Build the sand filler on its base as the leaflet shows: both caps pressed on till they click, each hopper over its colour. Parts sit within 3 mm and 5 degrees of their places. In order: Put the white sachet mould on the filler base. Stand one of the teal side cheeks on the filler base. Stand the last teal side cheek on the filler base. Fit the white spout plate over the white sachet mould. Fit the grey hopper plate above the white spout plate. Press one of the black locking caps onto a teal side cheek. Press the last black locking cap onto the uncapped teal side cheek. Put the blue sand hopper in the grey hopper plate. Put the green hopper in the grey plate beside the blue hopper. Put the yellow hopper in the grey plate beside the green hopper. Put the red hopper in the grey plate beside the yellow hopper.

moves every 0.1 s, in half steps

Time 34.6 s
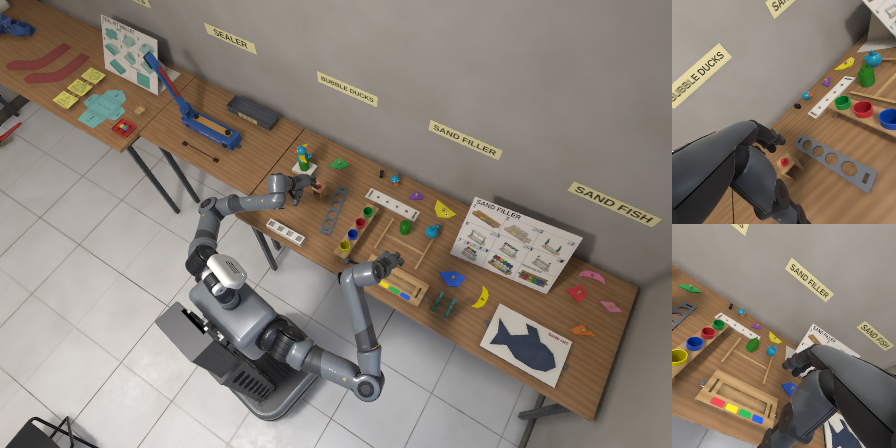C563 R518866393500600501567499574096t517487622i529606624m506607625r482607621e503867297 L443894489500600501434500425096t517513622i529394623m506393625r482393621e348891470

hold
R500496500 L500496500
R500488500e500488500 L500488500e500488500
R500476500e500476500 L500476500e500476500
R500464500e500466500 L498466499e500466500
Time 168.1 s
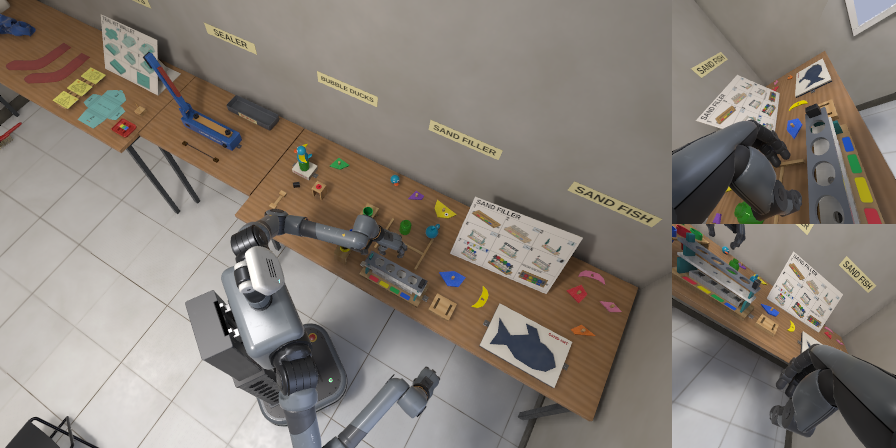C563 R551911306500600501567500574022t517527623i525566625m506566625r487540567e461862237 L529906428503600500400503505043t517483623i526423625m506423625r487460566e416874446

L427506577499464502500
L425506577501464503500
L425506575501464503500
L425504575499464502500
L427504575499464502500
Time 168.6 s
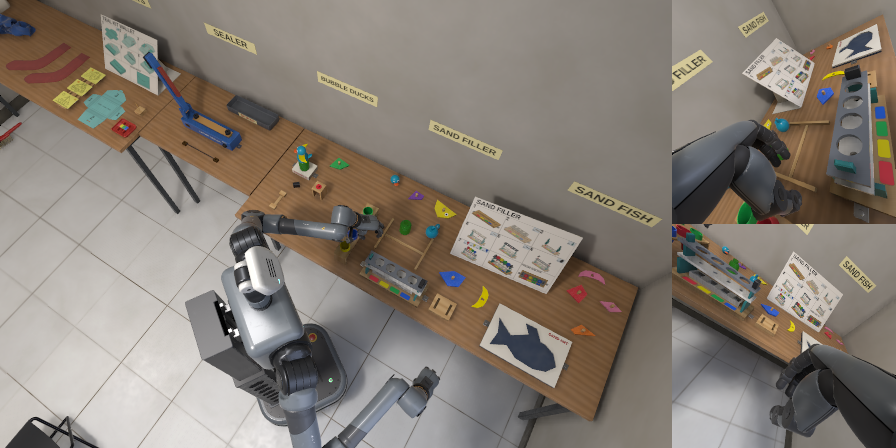C563 R551911306500600501567500574022t517527623i525566625m506566625r487540567e461862237 L510907447503600500403503474043t517483623i526423625m506423625r487460566e394874445

L427506577502462501500
L427506577500462500500
L427504575499464502500
L427504575499464502500
L427506577499464502500
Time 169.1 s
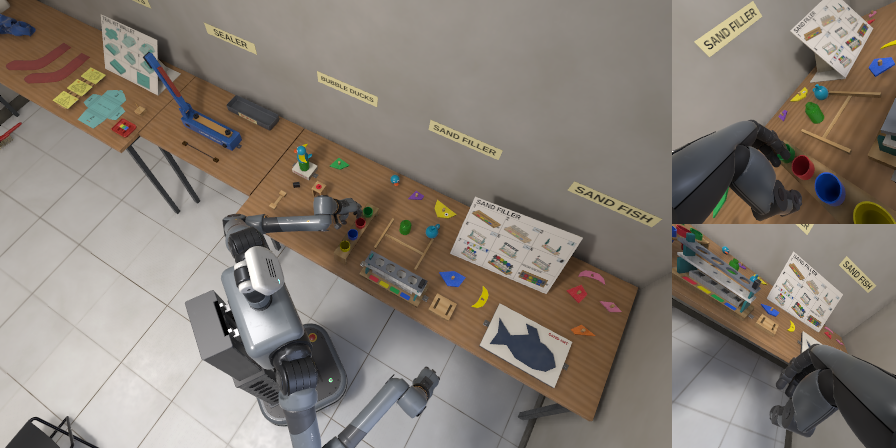C563 R551911306500600501567500574022t517527623i525566625m506566625r487540567e461862237 L490908467502600501418502443043t517483623i526423625m506423625r487460566e379872440

L426506579499464502500
L426504579501464503500
L427504577502464501500
L427506577500462500500
L427506577499462502500
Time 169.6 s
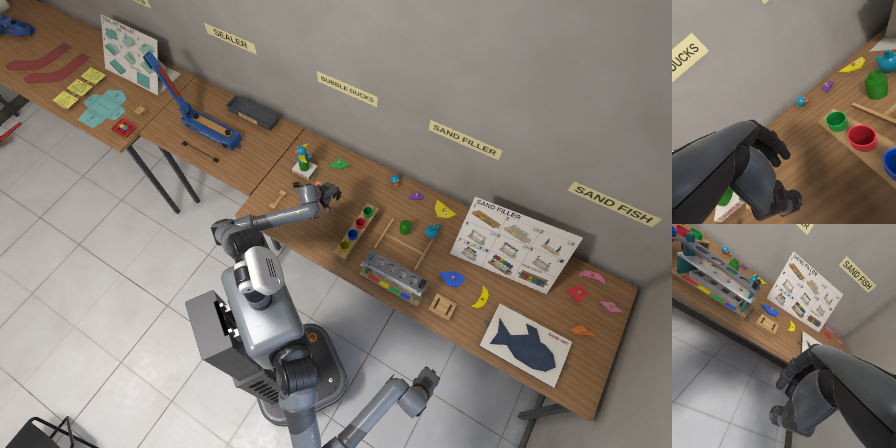C563 R551911306500600501567500574022t517527623i525566625m506566625r487540567e461862237 L467910491502600500445501416043t517483623i526423625m506423625r487460566e370871434

L427504577499464502500e487494494
L427504577500464500500e490494497
L426504579500464500500
L424504578499464502500
L427506577499462502500
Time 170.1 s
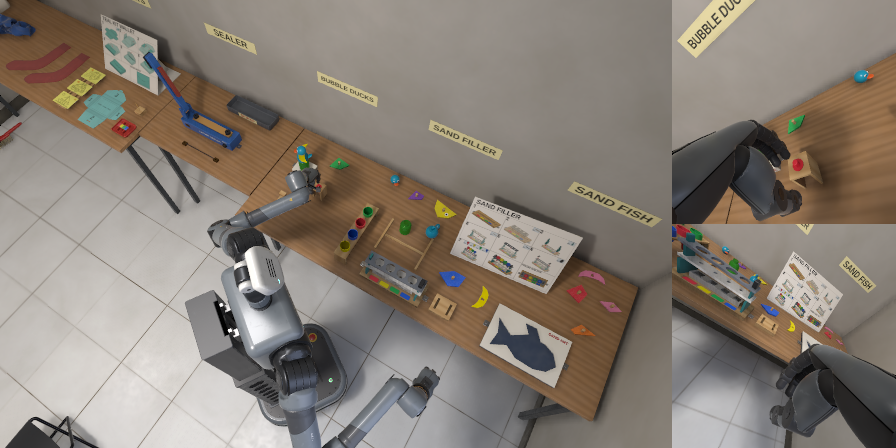C563 R551911306500600501567500574022t517527623i525566625m506566625r487540567e461862237 L449911509501600500473500404043t517483623i526423625m506423625r487460566e368870433

L429512578502462501500
L429520576502464501500e511500512
L436540568500470500500
L448564557500474500500
L465580537502482501500
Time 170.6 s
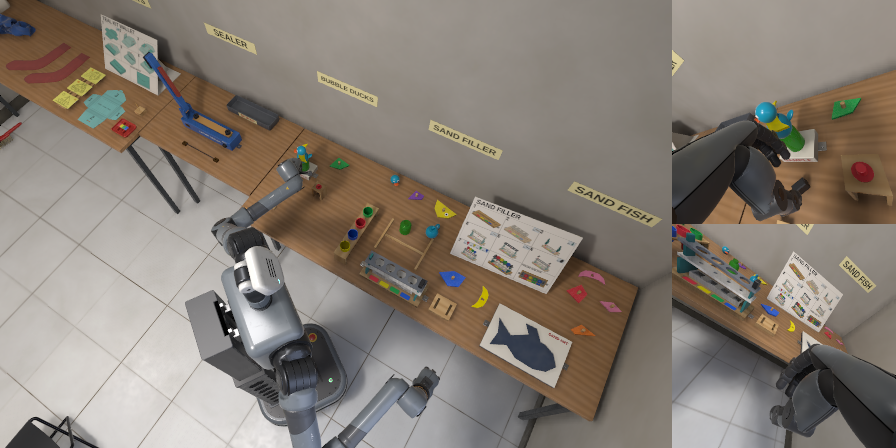C563 R551911306500600501567499574022t517527623i525566625m506566625r487540567e461862237 L428920530501600499507499400043t517483623i526423625m506423625r487460566e373872435

L483580520501492503500
L496560507
L500536500
L501518498
hold
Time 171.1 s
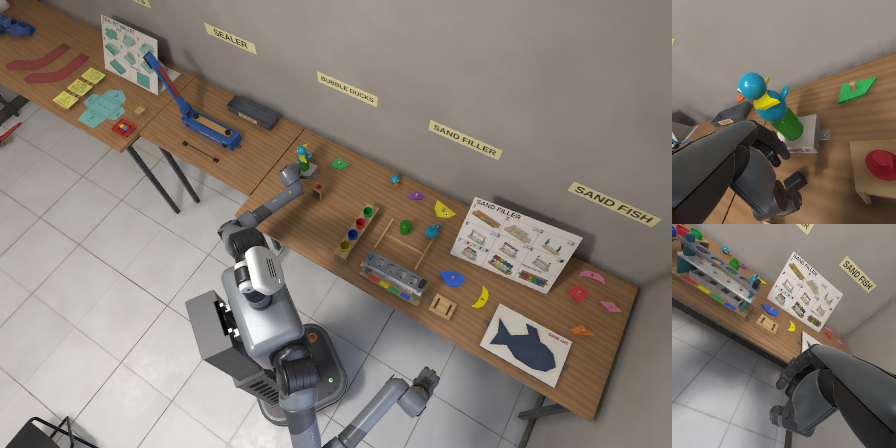C563 R551911306500600501567500574022t517527623i525566625m506566625r487540567e461862237 L426934532500600499510499401043t517483623i526423625m506423625r487460566e377875435

L500502500501498498500
hold
L500500500500500500500
hold
hold
L495496503
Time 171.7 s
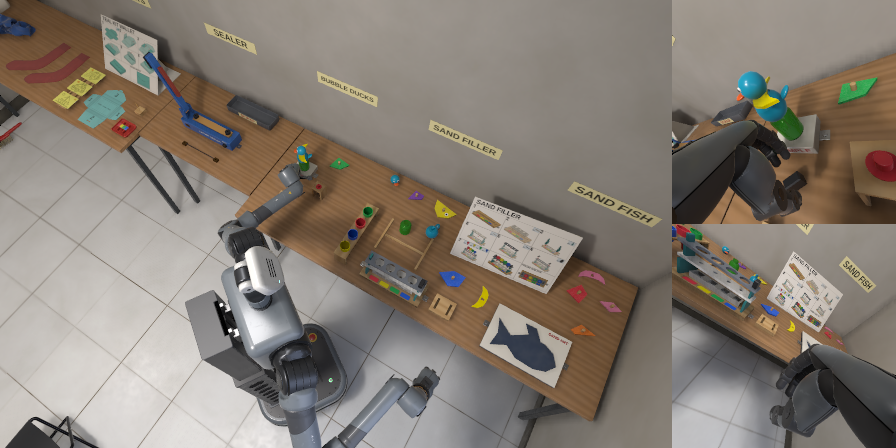C563 R551911306500600501567500574022t517527623i525566625m506566625r487540567e461862237 L426934532500600500511500401043t517483623i526423625m506423625r487460566e377875434

L490494505
L490496505
hold
L497502501
L497502501501500503500
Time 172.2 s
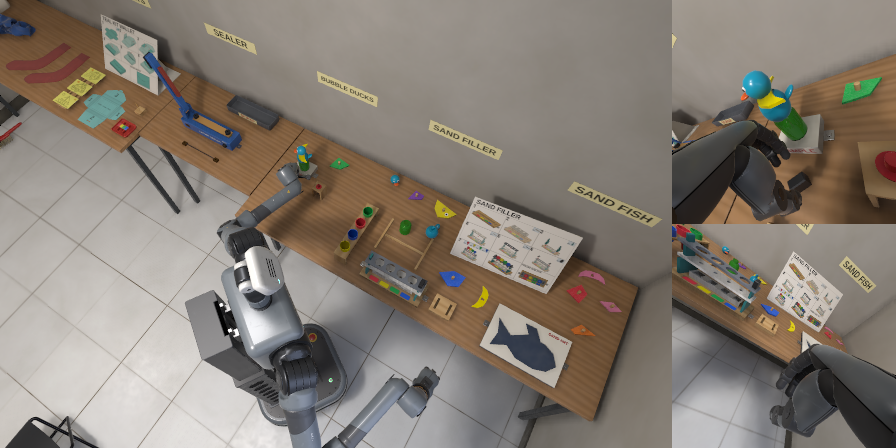C563 R551911306500600501567500574022t517527623i525566625m506566625r487540567e461862237 L424934533500600500511500401043t517483623i526423625m506423625r487460566e376874435

hold
L500500500500500500500
hold
hold
L499512502t500495500i499505500m500505500
L499526502501502498500
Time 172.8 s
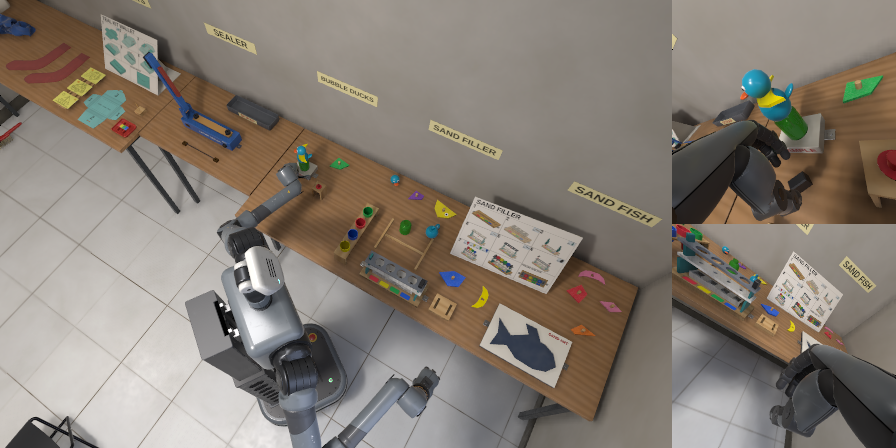C563 R551911306500600501567500574022t517527623i525566625m506566625r487540567e461862237 L424935533500600500511500401041t517482623i526424625m506425625r487460566e377875435

L499538502t500495500i499506500m500505500e506502502
L497542501t500496500i499506500m500505500
L497534501t500497500i499506500m500505500
L500524500t500497500i499506500m500505500
Lt500497500i499506500m500505500
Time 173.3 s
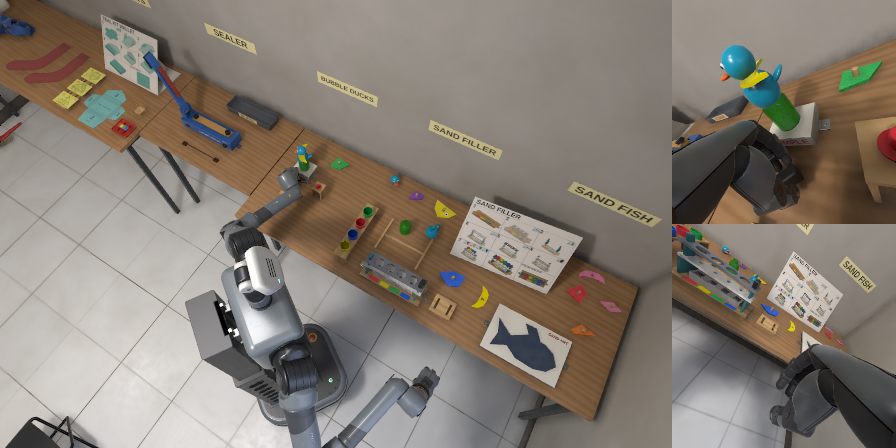C563 R551911306500600501567500574022t517527623i525566625m506566625r487540567e461862237 L424944534500600500510500400026t517476623i525434625m506433625r487460566e379876435

Lt500496500i499506500m500505500
L500500500t500496500i499506500m500505500
Lt500496500i499506500m500506500
Lt500496500i499507499m500506499
Lt500501500i500504499m500506499
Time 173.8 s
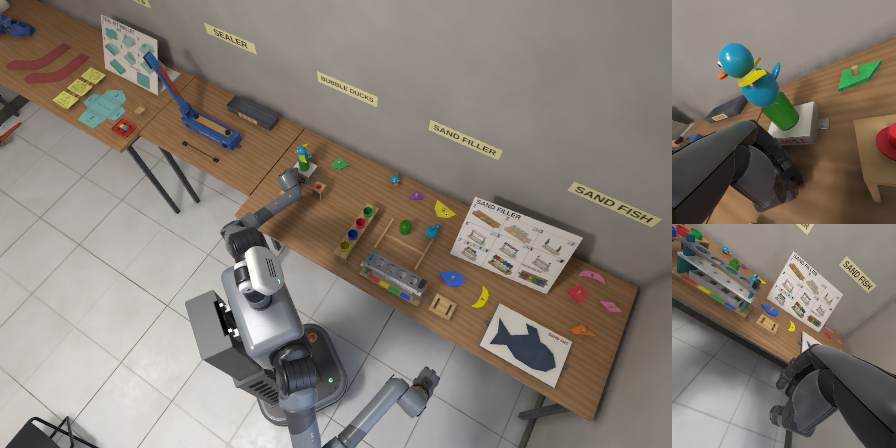C563 R551911306500600501567500574022t517527623i525566625m506566625r487540567e461862237 L424944534500600500510500400014t517472624i524443625m506441625r487460566e379876435

Lt501491498i500505498m500503498r500500499
Lt502480494i499509497m500506497r500500497
Lt503472490i499512495m500509495
Lm500510495r500500497
Lt503474491i499515494m500512495r500500497
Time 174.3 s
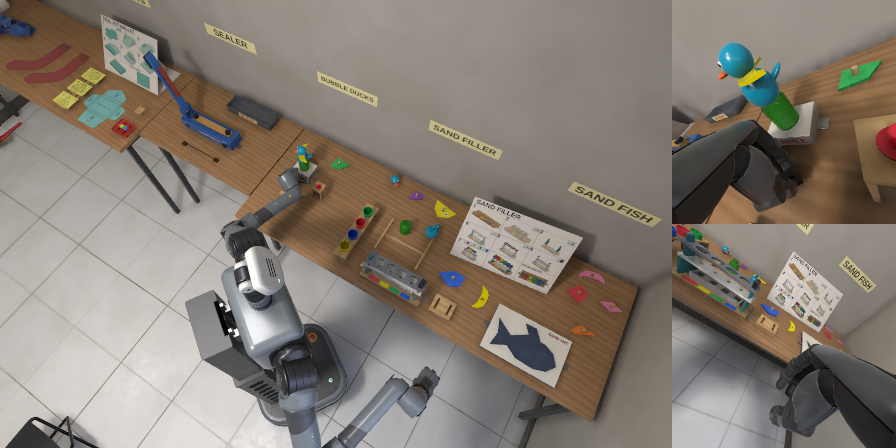C563 R551911306500600501567500574022t517527623i525566625m506566625r487540567e461862237 L424944534500600500510500400010t517470623i524443625m506442624r487460563e379876435

Lr500500497
L500498500r500500497
L500484500
L501464498r500499497
L501438496500504500500
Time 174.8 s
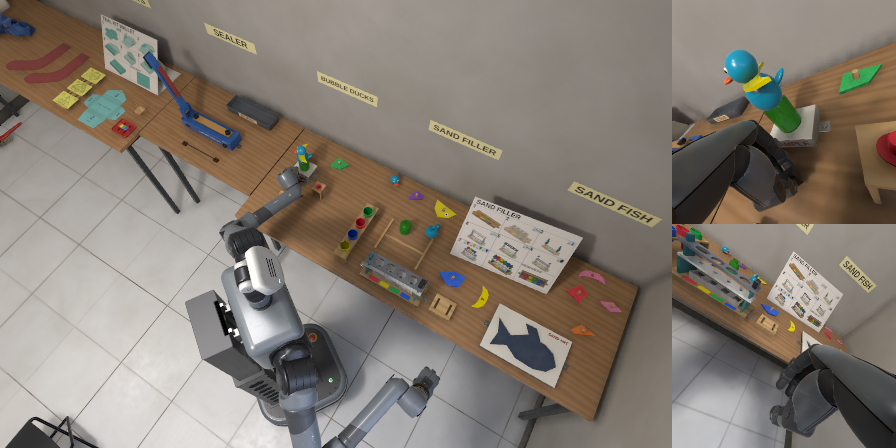C563 R551911306500600501567500574022t517527623i525566625m506566625r487540567e461862237 L424942534500600500510500400010t517469623i524443625m506442625r487459559e378875435

L508418490500506500500
L518410476500512500500r500499499
L529412463499520502500
L543428447499530502500e461476496
L553446433500538500500e463476492
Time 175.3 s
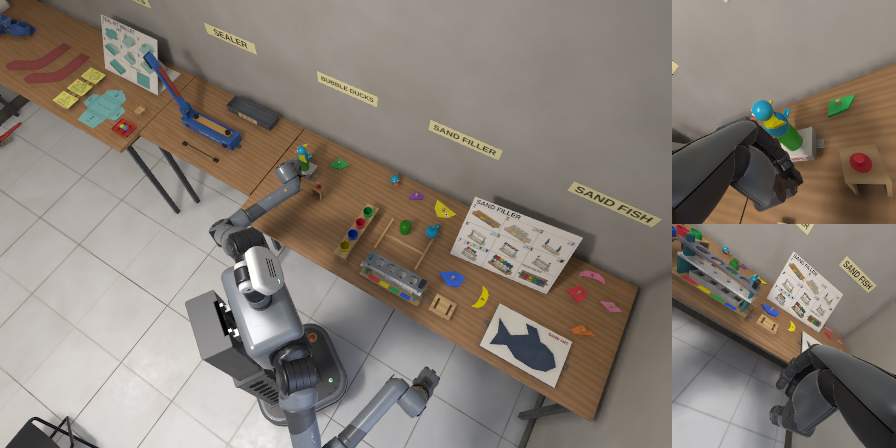C563 R551911306500600501567500574022t517527623i525566625m506566625r487540567e461862237 L429920528500600501498501400010t517469623i524443625m506442625r487458557e368870434

L560466425498544499500
L564480420498546499500
L564486418498548499500
L564488418499548497500
L567490417499548497500
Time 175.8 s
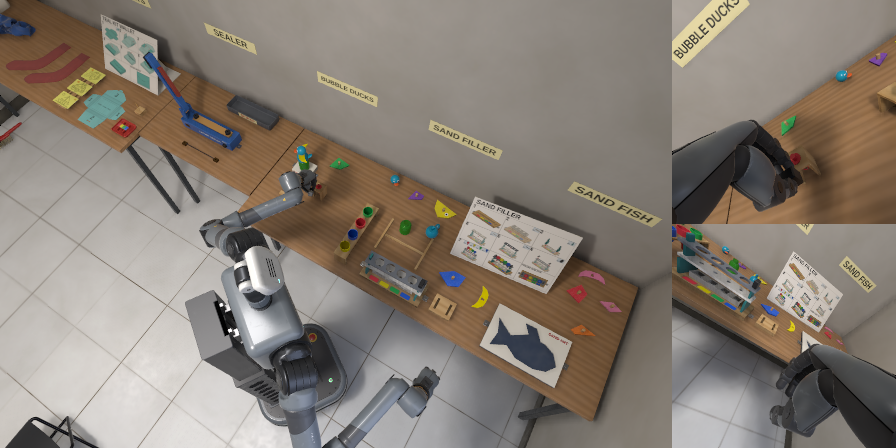C563 R551911306500600501567500574022t517527623i525566625m506566625r487540567e461861237 L447912505500600500454501411010t517469623i524443625m506442625r487458557e362866431

L567492417500546500500e490482511
L564490418500546500500
L564490420498546499500
L564490420499548497500
L564490418499548497500
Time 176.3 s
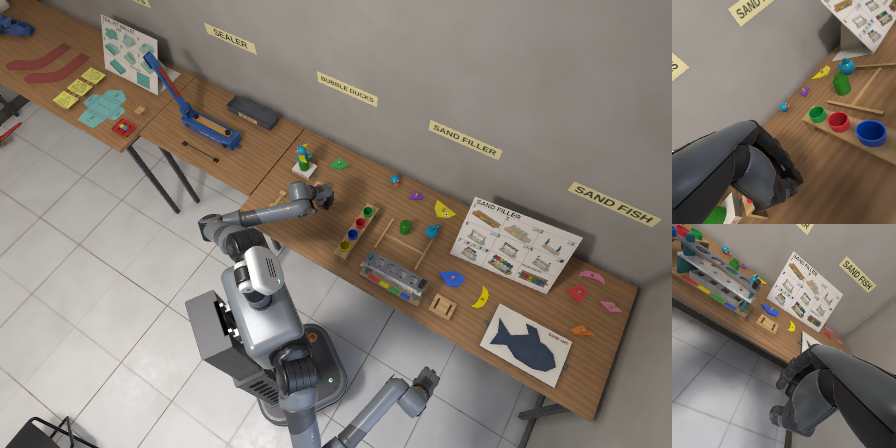C563 R551911306500600501567500574022t517527623i525566625m506566625r487540567e461861237 L465909484501600500421501439010t517469623i524443625m506442625r487458557e361862436

L564490418498546499500
L564488420498546499500
L563488422498546499500
L564488420498546499500
L564488420498546499500
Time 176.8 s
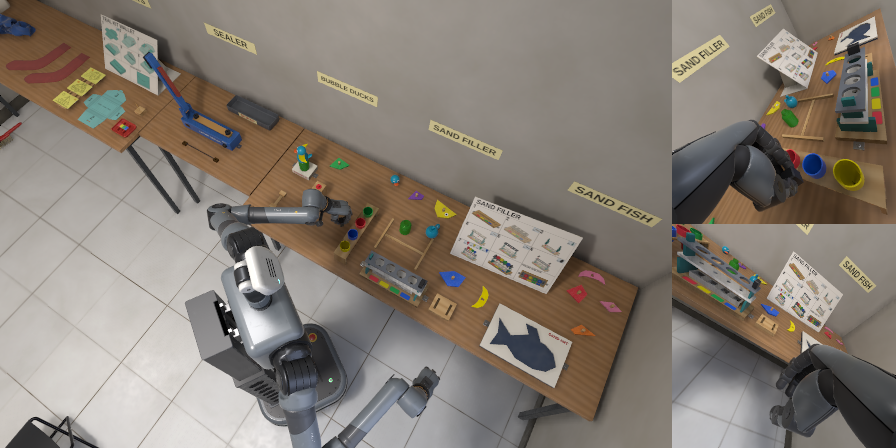C563 R551911306500600501567500574022t517527623i525566625m506566625r487540567e461861237 L482906462501600499402500478010t517469623i524443625m506442625r487458557e369859446

L564490420499546497500
L565490422499546497500
L565488422500546500500
L565488422500546500500
L564488424498546499500
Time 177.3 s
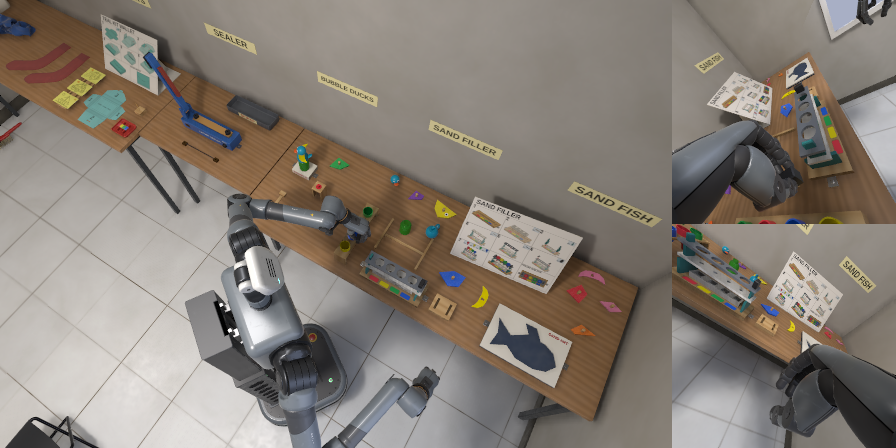C563 R551911306500600501567500574022t517527623i525566625m506566625r487540567e461861237 L500903440500600499402500521010t517469623i524443625m506442625r487458557e388860455

L559492429498542499500
L551498439499536497500
L531510464499522497500
L511516487
L501514498
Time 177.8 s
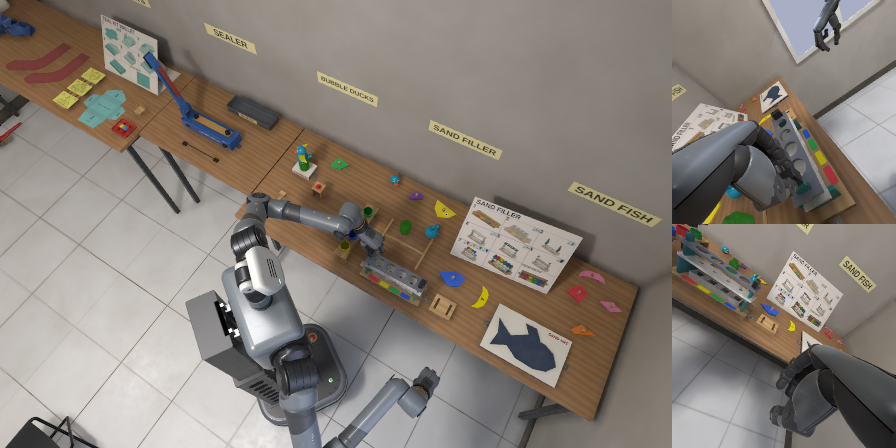C563 R551911306500600501567500574022t517527623i525566625m506566625r487540567e461861237 L511904427500600498411501546010t517469623i524443625m506442625r487458557e403862457

hold
L500502500
hold
hold
hold
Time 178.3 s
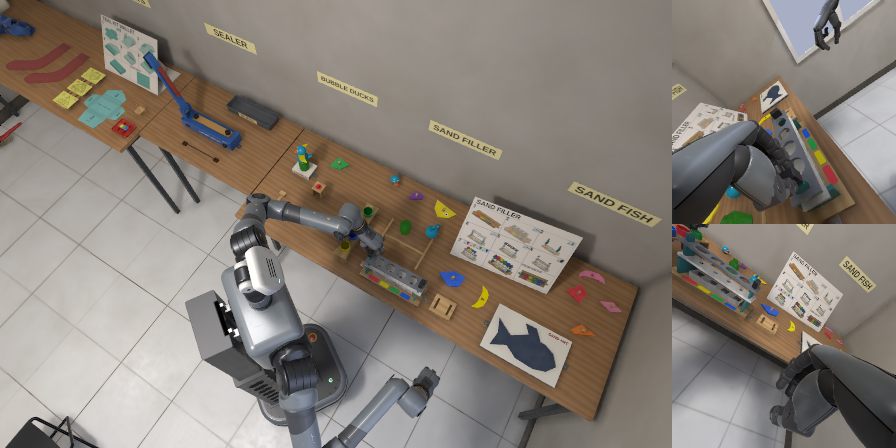C563 R551911306500600501567500574022t517527623i525566625m506566625r487540567e461861237 L511905427501600498411501546010t517469623i524443625m506442625r487458557e403863457

hold
L502504501499504502500
L504510501499506502500
L504510501500506500500
L500512500
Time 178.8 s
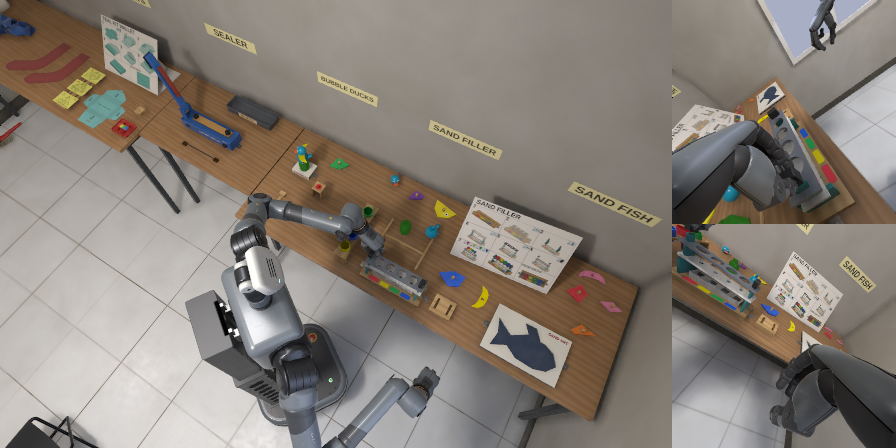C563 R551911306500600501567500574022t517527623i525566625m506566625r487540567e461861237 L512907427500600498413501549010t517469623i524443625m506442625r487458557e404862457

L500512500
L500512500
L500510500
L498512499
L497512501
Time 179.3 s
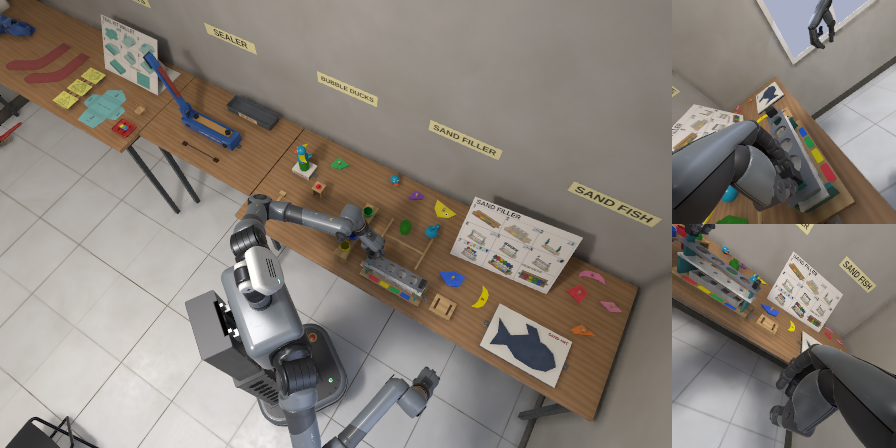C563 R551911306500600501567499574022t517527623i525566625m506566625r487540567e461861237 L512910427500600498413501549010t517469623i524443625m506442625r487458557e404863456

L497516501
L502492501
hold
hold
hold
